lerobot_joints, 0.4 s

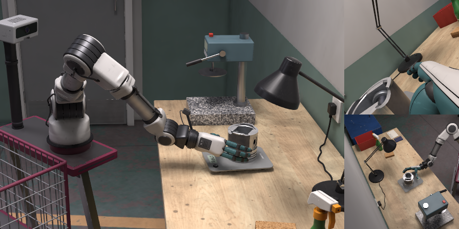R joints 123 47 51 124 155 41 -127, 494 -703 80, 92 -23 -33, -23 -97 3, 96, tips 14 -34 109, 21 126 111, 4 127 111, -13 126 108. Camera -971 -1700 894, 70 61 -37, 66 -75 1
{"j1.pos": 123.1, "j2.pos": 47.1, "j3.pos": 50.5, "j4.pos": 124.4, "j5.pos": 155.3, "j6.pos": 41.4, "j7.pos": -126.8, "grip.pos": 100, "thumb_x.pos": 14.2, "thumb_y.pos": -33.5, "thumb_z.pos": 109.0, "index_x.pos": 20.8, "index_y.pos": 126.4, "index_z.pos": 110.8, "middle_x.pos": 4.1, "middle_y.pos": 127.2, "middle_z.pos": 110.9, "ring_x.pos": -12.8, "ring_y.pos": 126.4, "ring_z.pos": 108.1}

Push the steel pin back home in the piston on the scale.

{"j1.pos": 131.7, "j2.pos": 39.1, "j3.pos": 54.4, "j4.pos": 124.8, "j5.pos": 145.3, "j6.pos": 30.4, "j7.pos": -117.2, "grip.pos": 100, "thumb_x.pos": 15.4, "thumb_y.pos": -36.1, "thumb_z.pos": 106.4, "index_x.pos": 20.7, "index_y.pos": 129.5, "index_z.pos": 107.3, "middle_x.pos": 4.1, "middle_y.pos": 130.7, "middle_z.pos": 108.0, "ring_x.pos": -12.8, "ring_y.pos": 130.9, "ring_z.pos": 104.1}
